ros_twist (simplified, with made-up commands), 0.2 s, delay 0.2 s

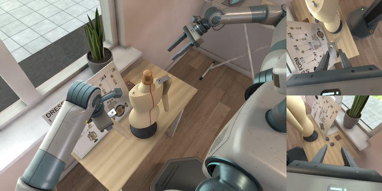R 527 -328 273, 41 53 -74, 79 -62 0, 59. L 500 192 289, 7 -21 -98, -95 27 -13, 39. Base. Camera 194 383 948, 34 -48 -81, -79 -62 4

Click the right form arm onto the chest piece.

right_twist: {linear: {x: 0.000, y: -0.002, z: -0.001}, angular: {x: 0.00, y: 0.00, z: 0.00}}
right_gripper: {position: 0.059}
left_twist: {linear: {x: -0.004, y: -0.148, z: 0.103}, angular: {x: 0.66, y: -0.21, z: -0.02}}
left_gripper: {position: 0.029}
cmd_vel: {linear: {x: 0.000, y: 0.000}, angular: {z: 0.00}}
